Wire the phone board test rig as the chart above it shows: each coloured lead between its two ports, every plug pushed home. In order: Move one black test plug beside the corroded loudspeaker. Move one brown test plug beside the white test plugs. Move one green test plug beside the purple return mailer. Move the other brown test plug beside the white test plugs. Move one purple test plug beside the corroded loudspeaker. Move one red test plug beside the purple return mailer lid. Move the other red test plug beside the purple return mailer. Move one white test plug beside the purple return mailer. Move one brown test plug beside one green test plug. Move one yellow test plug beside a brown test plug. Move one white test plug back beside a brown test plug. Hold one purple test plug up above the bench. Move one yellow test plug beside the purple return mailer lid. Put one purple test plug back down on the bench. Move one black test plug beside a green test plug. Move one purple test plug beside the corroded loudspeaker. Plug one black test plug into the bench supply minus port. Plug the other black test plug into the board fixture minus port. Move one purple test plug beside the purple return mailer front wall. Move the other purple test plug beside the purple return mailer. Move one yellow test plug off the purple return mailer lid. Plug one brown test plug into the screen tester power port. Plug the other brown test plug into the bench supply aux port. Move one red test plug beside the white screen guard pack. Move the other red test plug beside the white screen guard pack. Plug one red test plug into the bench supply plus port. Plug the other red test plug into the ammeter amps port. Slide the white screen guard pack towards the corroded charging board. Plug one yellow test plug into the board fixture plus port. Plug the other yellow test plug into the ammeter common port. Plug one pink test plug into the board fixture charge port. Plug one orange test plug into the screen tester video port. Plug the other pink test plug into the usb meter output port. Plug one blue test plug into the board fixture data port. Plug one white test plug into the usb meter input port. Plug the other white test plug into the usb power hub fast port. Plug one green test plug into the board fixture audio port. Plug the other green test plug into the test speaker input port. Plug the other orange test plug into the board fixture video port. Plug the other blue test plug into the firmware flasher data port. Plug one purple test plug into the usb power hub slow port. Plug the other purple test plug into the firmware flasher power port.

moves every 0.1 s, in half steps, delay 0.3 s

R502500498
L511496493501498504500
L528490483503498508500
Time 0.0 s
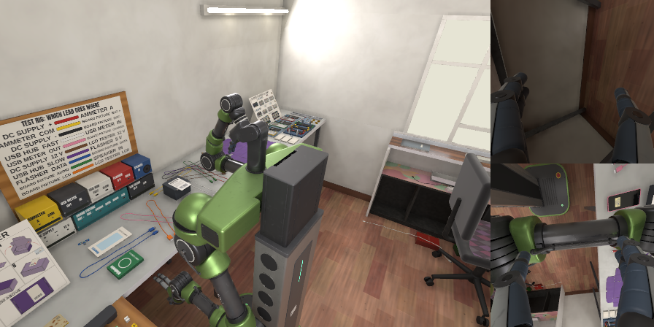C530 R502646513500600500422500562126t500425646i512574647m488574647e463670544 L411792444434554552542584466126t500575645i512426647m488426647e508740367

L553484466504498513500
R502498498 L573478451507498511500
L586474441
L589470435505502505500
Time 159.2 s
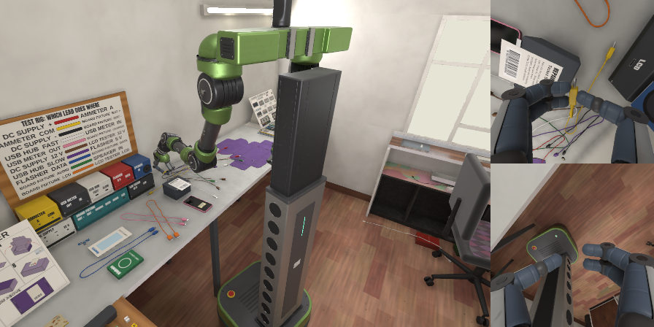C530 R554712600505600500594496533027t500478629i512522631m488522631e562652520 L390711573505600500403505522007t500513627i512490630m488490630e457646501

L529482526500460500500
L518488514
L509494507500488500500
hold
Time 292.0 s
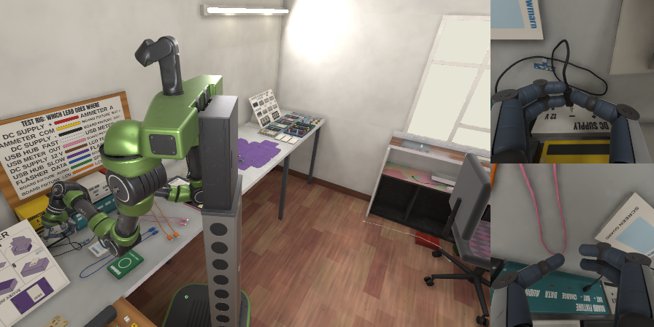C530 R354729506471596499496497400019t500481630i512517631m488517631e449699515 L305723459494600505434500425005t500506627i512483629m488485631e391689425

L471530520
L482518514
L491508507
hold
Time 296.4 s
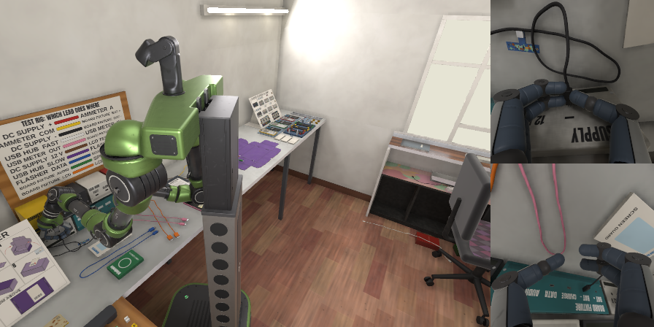C530 R354729506471596499496497400019t500481630i512517631m488517631e449699515 L293733466495600506427500432004t500505627i512484628m488485631e382682430

hold
L495496505
L500496502
hold
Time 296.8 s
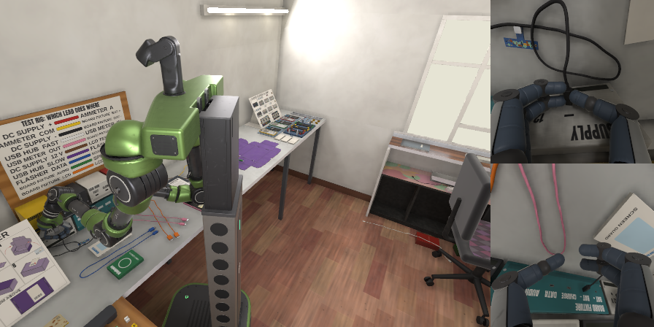C530 R354729506471596499496497400019t500481630i512517631m488517631e449699515 L292733467494600506427500432004t500505627i512484628m488485631e382682431

L500496502
hold
hold
hold
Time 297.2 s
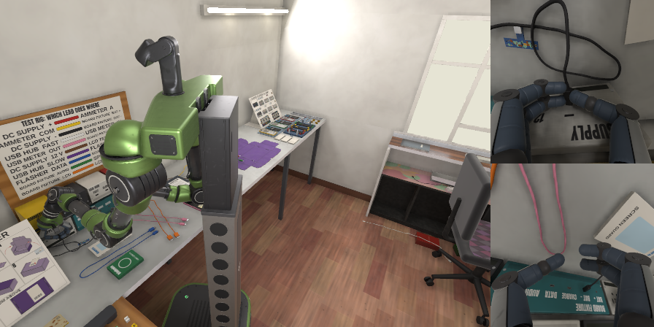C530 R354729506471596499496497400019t500481630i512517631m488517631e449699515 L292733467494600507427500432004t500505627i512484628m488485631e382682430

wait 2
L500498500500500500500t500490493m500513493
L500500498t500498498i500505500m500507496
Lt500509501i500501501m500501498
L502500498500500500500t500512502i500499502m500499499
L502500500500494498500t500512502i500499502m500498499
L504502501502486496500t500510502i500498503
L508502503503482494500t500507501
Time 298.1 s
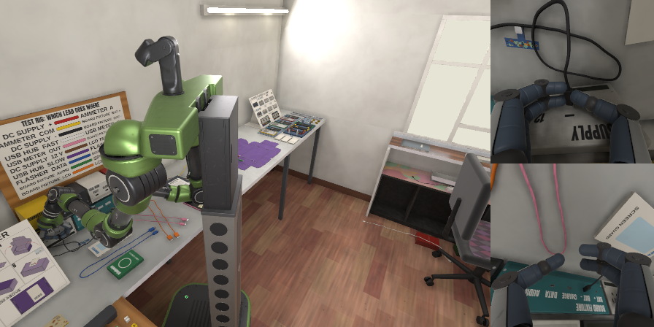C530 R354729506471596499496497400019t500481630i512517631m488517631e449699515 L292733467494600507427500431004t500506627i512484628m488485631e382682430

L510502503503480494500
L510500501503484494500t500499500
Lt500497500i500501499
L504498499
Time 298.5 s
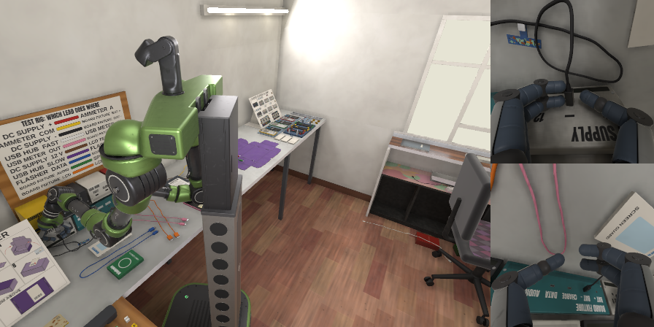C530 R354729507471596499496497400019t500481630i512517631m488517631e449699515 L292733467494600508431502427020t500520630i512483631m488483630e381682431

L502498498500500500500t500498500
hold
hold
hold
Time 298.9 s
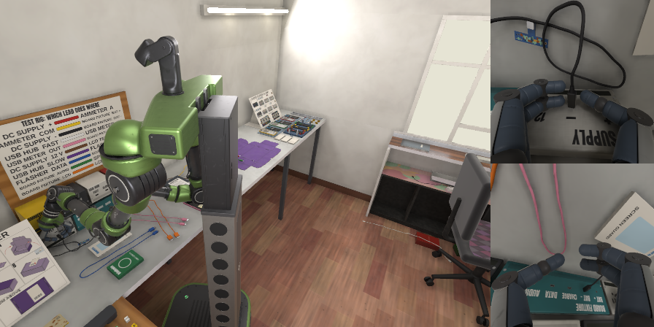C530 R354729506471596499496497400019t500481630i512517631m488517631e449699515 L293734467496600508437504423019t500519630i512483631m488483630e381681431

Lt500495500i500505500m500505500
L500500500
Lt500495500i500505500m500505500
Lt500495500i500505500m500505500
Lt500499500i500505500m500501500
Li500501500
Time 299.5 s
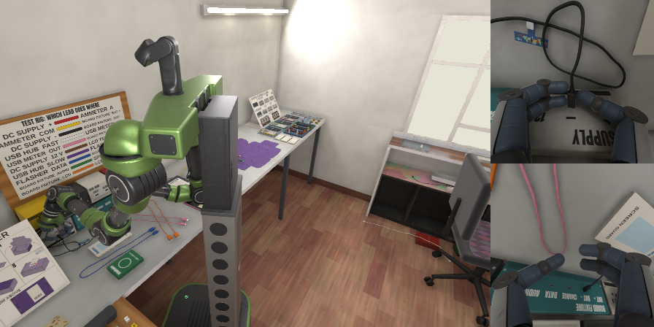C530 R354729506471596499496497400019t500481630i512517631m488517631e449699515 L293734467496600508436504423010t500514630i512487631m488487631e381681431

Lt500496497i500503498m500504498
Lt500492495i500505497m500506497
Lt500490494i500507496m500507496
hold
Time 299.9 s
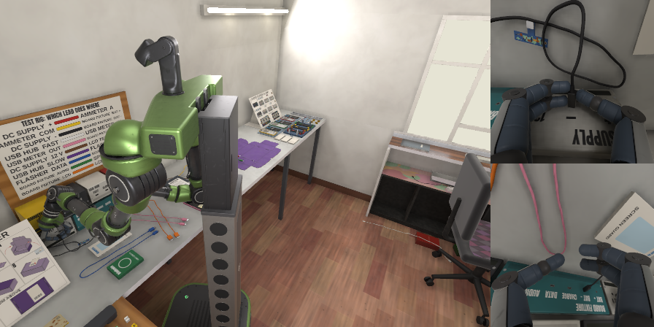C530 R354729506471596499496497400019t500481630i512517631m488517631e449699515 L293734467496600508436504423008t500513630i512489631m488488631e380681431

Lt500488492i500509495m500510495
Lt500485489i500512493m500512493
L500496502
L498496504
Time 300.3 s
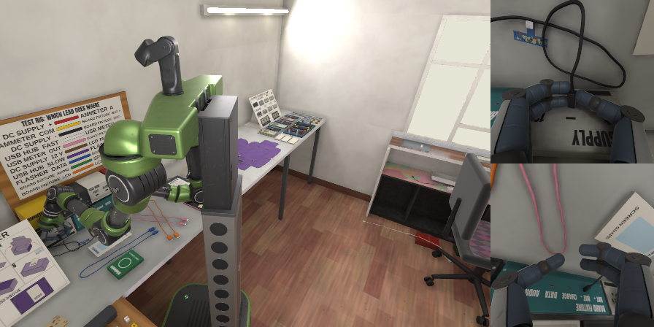C530 R354729506471596499496497400019t500481630i512517631m488517631e449699515 L293734467496600508436504423005t500511629i512490630m488489630e380681431

L493496505
L491496507
L489496509
L487496510
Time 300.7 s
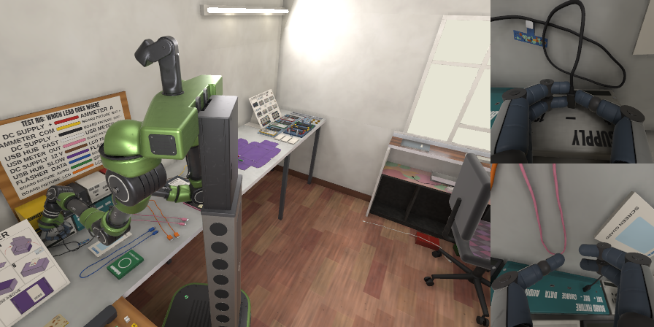C530 R354729506471596499496497400019t500481630i512517631m488517631e449699515 L293734467496600508436504423004t500510628i512490630m488489630e380681431

L485496510
hold
hold
L487494510
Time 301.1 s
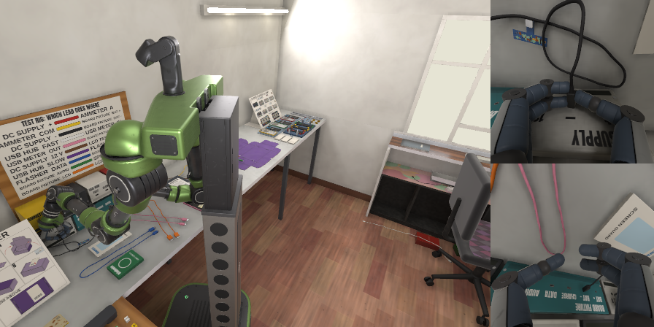C530 R355729506471596499496497400019t500481630i512517631m488517631e449699515 L293734468496600508436504423004t500510628i512490630m488489630e380680432

hold
L487492510
hold
L487496510
hold
L487494510
L491494507
L498494504
L502494500
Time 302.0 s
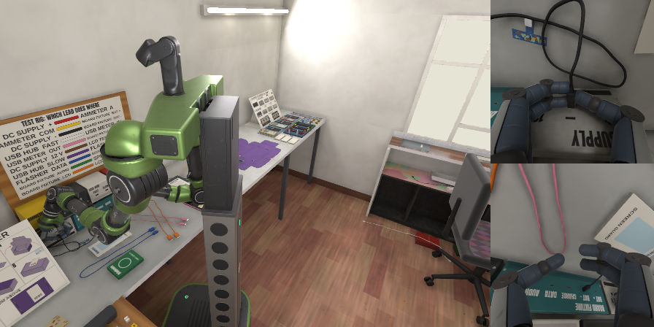C530 R354729506471596499496497400019t500481630i512517631m488517631e449699515 L293734468496600508436504423004t500510627i512490630m488489630e379680432

hold
hold
hold
hold
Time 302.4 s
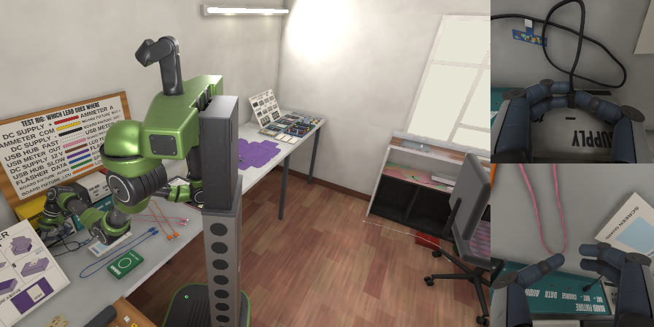C530 R354729506471596499496497400019t500481630i512517631m488517631e449699515 L293734468496600508436504423004t500510627i512490630m488489630e380680432

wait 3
Lt500488493i500510495m500510495
Lt500496497i500503497m500504497
Lt500505501i500495500m500496500
Lt500508502i500493501m500494501
Lt500508502i500493501m500493501
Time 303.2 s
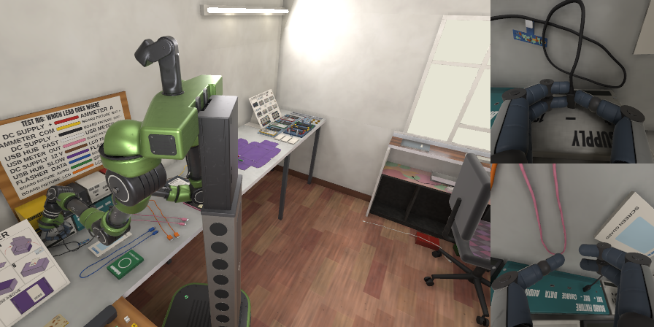C530 R354729506471596499496497400019t500481630i512517631m488517631e449699515 L293734468496600508436504423004t500510628i512490630m488489630e380681431

hold
Lt500502500i500498500m500498500
hold
hold
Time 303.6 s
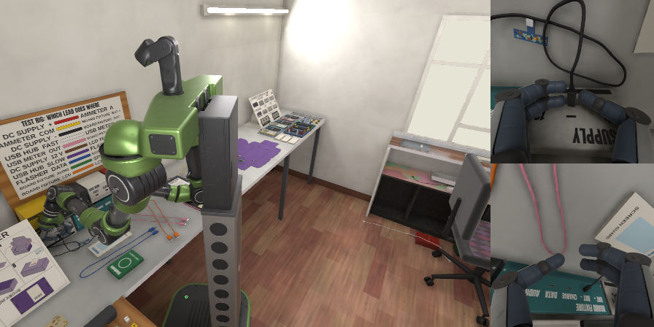C530 R354729507471596499496497400019t500481630i512517631m488517631e449699515 L293734468496600508436504423018t500518630i512483631m488483631e380680432

L502498498
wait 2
L504496497
L509494493
L518484488
L531470480
L544452471
L553434464
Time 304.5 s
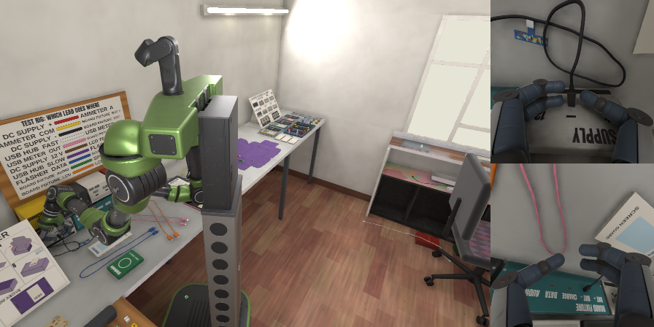C530 R354729507471596499496497400019t500481630i512517631m488517631e449699515 L293733467496600508436504423020t500519629i512482631m488482631e380681431

L551428466
L535432476
L509428489502500502500
L480412501505500509500
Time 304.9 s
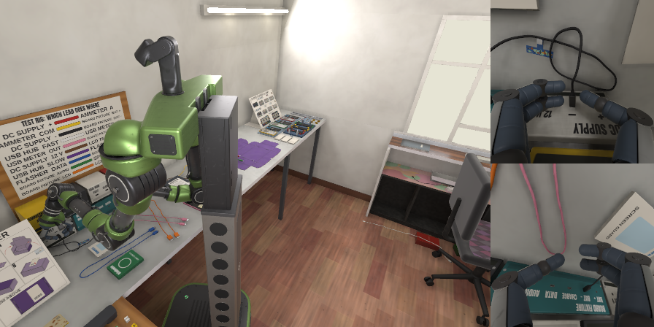C530 R354729506471596499496497400019t500481630i512517631m488517631e449699515 L299727464496600508436504423020t500519629i512482631m488482631e385685428

L451362504513500524500
L429296501519500539500
L426238482524500551500
L439208458525500558500
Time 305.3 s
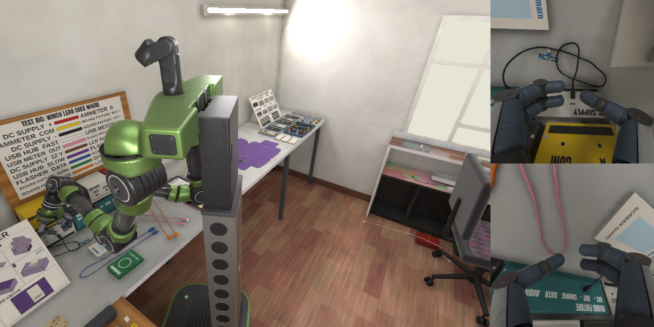C530 R354729506471596499496497400019t500481630i512517631m488517631e449699515 L302715461494599509436503423020t500519629i512482631m488482631e387686427

L469232425519498555500
L503290396512496546500
L538386374501496526500
L568490364489496505500
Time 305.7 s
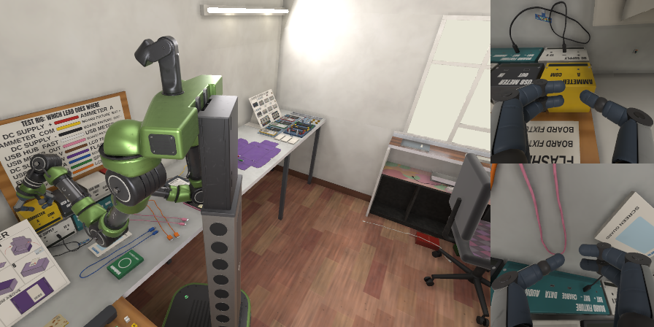C530 R354729507471596499496497400019t500481630i512517631m488517631e449699515 L290678460470593521436497423020t500519629i512482631m488482631e378680429

L595592361478496481500
L621676362473496460500
L644722371469498444500
L660738382470500436500
